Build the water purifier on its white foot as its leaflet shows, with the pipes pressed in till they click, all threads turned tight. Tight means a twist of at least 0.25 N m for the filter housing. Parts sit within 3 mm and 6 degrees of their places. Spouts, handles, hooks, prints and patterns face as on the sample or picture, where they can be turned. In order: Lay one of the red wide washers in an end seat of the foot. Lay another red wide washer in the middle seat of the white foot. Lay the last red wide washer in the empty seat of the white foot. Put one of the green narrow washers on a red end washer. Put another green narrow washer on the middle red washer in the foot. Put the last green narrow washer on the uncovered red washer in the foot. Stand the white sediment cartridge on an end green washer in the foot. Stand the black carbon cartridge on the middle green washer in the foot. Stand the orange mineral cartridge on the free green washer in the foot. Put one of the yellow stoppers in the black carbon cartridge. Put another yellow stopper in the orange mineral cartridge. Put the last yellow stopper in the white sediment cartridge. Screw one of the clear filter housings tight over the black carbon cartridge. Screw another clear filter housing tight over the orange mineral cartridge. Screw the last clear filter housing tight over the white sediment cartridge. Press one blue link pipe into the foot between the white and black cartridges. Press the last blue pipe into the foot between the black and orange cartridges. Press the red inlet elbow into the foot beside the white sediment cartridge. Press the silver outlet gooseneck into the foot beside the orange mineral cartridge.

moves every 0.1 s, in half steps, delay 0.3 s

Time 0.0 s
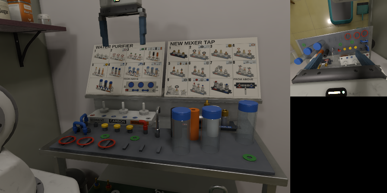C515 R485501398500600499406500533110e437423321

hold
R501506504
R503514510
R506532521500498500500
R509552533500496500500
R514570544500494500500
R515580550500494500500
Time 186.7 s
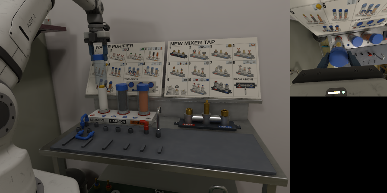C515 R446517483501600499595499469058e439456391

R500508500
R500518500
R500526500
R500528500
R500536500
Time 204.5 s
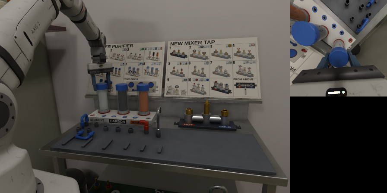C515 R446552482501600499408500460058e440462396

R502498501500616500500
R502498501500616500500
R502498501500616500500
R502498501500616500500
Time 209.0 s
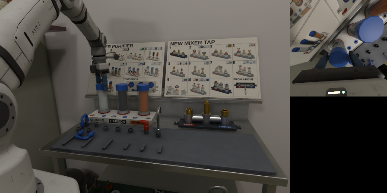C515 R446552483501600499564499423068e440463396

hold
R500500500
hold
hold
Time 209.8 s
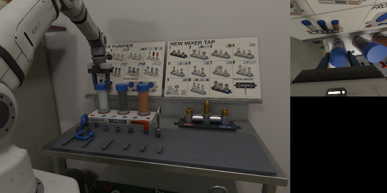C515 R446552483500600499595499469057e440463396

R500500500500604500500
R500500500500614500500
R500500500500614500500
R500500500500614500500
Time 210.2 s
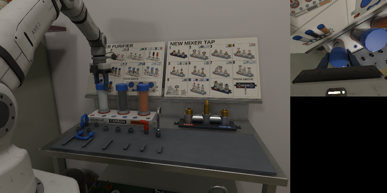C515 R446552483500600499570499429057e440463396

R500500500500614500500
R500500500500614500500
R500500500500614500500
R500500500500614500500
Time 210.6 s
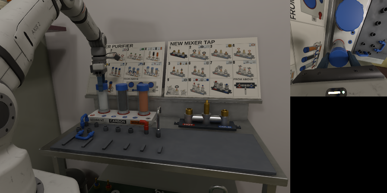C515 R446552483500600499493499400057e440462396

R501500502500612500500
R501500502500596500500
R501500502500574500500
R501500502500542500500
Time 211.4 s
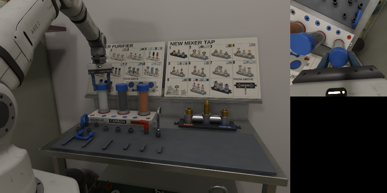C515 R446552482500600500403500477057e440462396

hold
hold
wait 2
R499500498500500500500
hold
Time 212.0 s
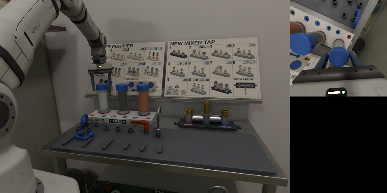C515 R446553483500600500402500479070e440462396

hold
R500498500
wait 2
R500488500
R499474498
R499456496500496500500
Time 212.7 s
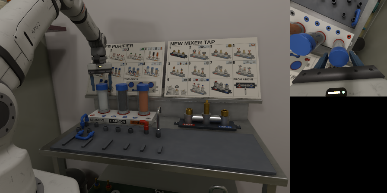C515 R446552483500600500402500479070e440462396

R495446489502486501503
R485456467509460504500
R474474443517434508504
R466488426520418511500
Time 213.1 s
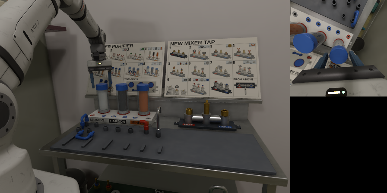C515 R446547482500600500402500478070e440460394

R463496423519412516503
R462506421517410518500
R462516421513412519500
R466538426509420518500
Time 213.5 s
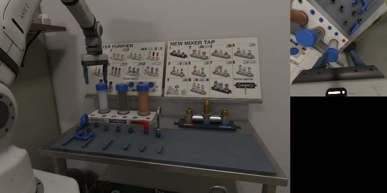C515 R441541472493599509420499439077e439447381

R471560439505434517500
R481578461501456512500
R490584480500476506503
R495578491
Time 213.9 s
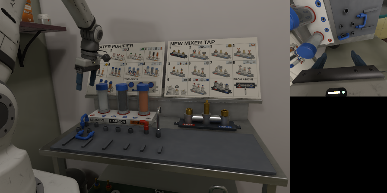C515 R433545455473596508472500404080e440440372

R499562498
R500540500
R500522500
R499510498
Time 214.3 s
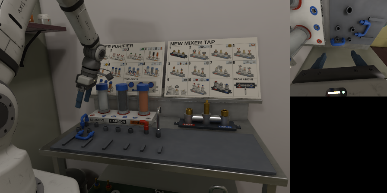C515 R430562449466594501493499400083e442445379

hold
R500500500
hold
hold
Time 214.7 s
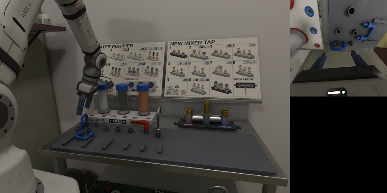C515 R430568449466594501493499400083e442448382

hold
R502508501
R502520501
R502534501501502502500
R500540500
R502534499
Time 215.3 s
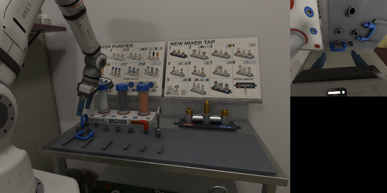C515 R430569449466594502493499400083e442448383

R500524500
R500512500
R500504500
hold
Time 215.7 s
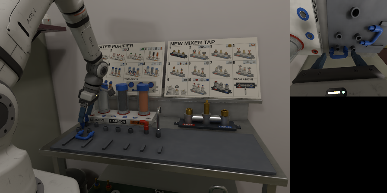C515 R431577449466594502492499400083e443452386

R500500500500500500469
hold
hold
hold
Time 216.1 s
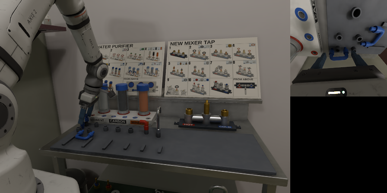C515 R431578449466594502492499400083e443453387

hold
hold
hold
hold
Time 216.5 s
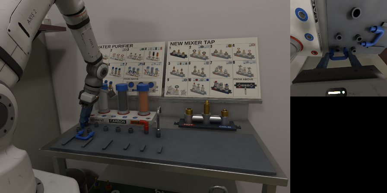C515 R431578449466594502492499400060e443453387

R500490500
R500476500
R502458501500506500500
R508448506500518500500
R521452515500548500500
R534462526500578500500
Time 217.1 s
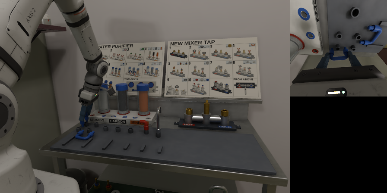C515 R431574449466594502492499400060e443452386

R544478532500594500500
R546494533499598498500
R546502533499598498500
R545504529500594500500
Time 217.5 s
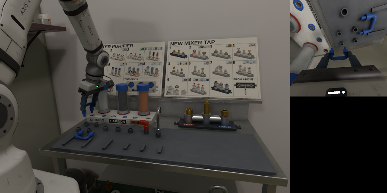C515 R436565453470594516451499413060e444446379

R542502524500586500500
R537502521500576500500
R532502520500570500500
R531512516500564500500
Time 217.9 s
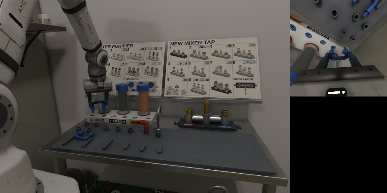C515 R446566460488594531406500465060e443444377

R528522513500558500500
R519522507500538500500
R507516502500516500500
R502508499
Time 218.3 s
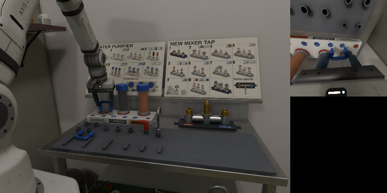C515 R453568464505594533401500514060e442446379

hold
hold
R500500500
hold
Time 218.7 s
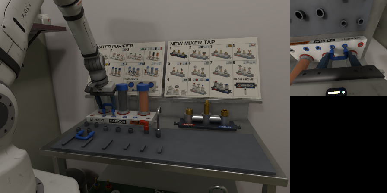C515 R454571465509594532403500525060e442448382

hold
R499504498501502498500
R499510496503504495500
R499512496
R499514498
R499514498
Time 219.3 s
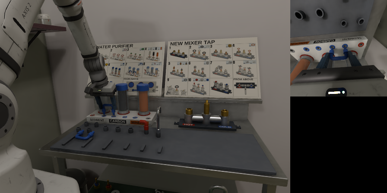C515 R454571465510594533404501526060e442448383

R499518498
R500518500
R500512500
R500506500
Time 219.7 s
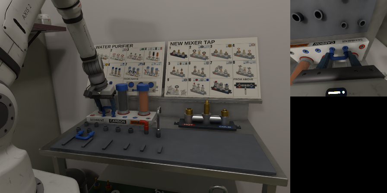C515 R454574464511594534404502527060e441449384

hold
hold
R502512499
R502518499
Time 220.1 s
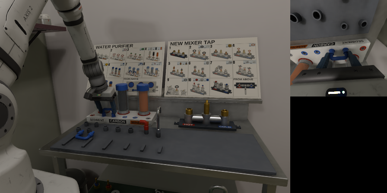C515 R454576465511594534404502527060e441450385

R502524499
R502530499
R501536498
R501540498
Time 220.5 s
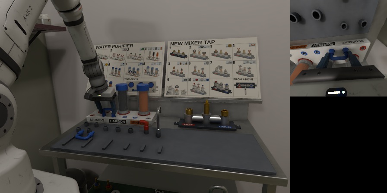C515 R454576465511593535404501527060e442451385

hold
hold
R502532499
R502526499
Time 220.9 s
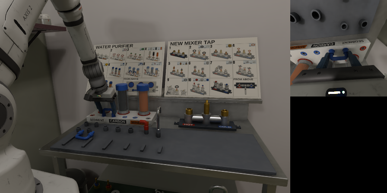C515 R454576465511593536404500527060e442451385

R502516499
R500506500
R500498500
R500492500
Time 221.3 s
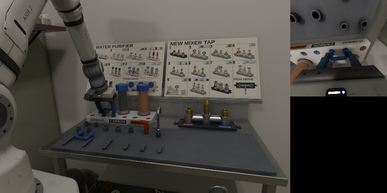C515 R454576465510593536404501527060e442451385

hold
hold
R502496499
R502498499
